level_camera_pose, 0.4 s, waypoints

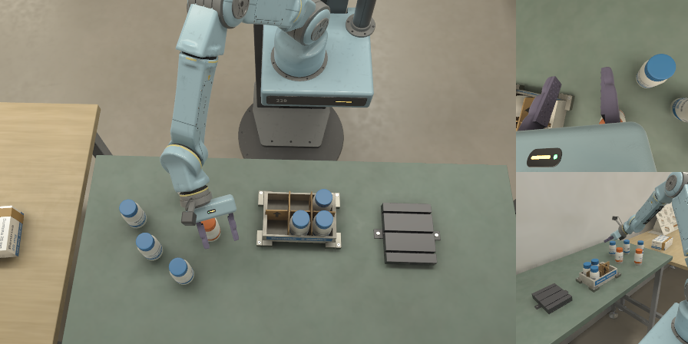R -129 1037 279, 23 55 -80, -96 1 -28, 54. Camera 1194, -2 92 39, 100 2 0
R468759320523555420404501472054

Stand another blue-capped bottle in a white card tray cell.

R444762309508555417400501491054
